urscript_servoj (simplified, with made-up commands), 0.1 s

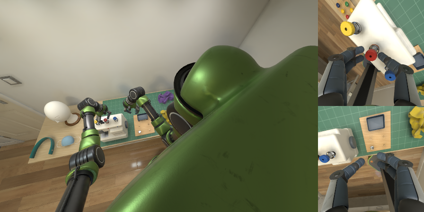R joints 11 -1 116 33 -90 131, 486 -242 1095, 0 0 -100, -70 -71 0, 28, tips 0 -23 146, 12 22 147, -12 22 147. L joints -26 42 46 23 -76 115, 641 -64 1043, -1 25 -97, 4 -97 -25, 31, tips 0 25 145, 12 -24 147, -12 -24 146. Torso joints 841. Base. Camera 78 -55 1832, 33 -41 -85, -78 -62 0
right: servoj([0.1970, -0.0111, 2.0229, 0.5683, -1.5751, 2.2792])
right: rq_move(198)
right: set_thumb([0.000, -0.023, 0.146])
right: set_index([0.012, 0.022, 0.147])
right: set_middle([-0.012, 0.022, 0.147])
left: servoj([-0.4525, 0.7345, 0.7950, 0.4039, -1.3237, 2.0041])
left: rq_move(191)
left: set_thumb([0.000, 0.025, 0.145])
left: set_index([0.012, -0.024, 0.147])
left: set_middle([-0.012, -0.024, 0.146])
set_torso([0.841])
set_base([0.000, 0.000, 0.0000])

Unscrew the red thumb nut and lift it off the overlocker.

left: servoj([-0.4481, 0.7626, 0.7428, 0.4500, -1.5541, 1.4366])
left: rq_move(188)
left: set_thumb([0.000, 0.026, 0.145])
left: set_middle([-0.012, -0.025, 0.146])
set_base([0.000, 0.000, -0.0003])
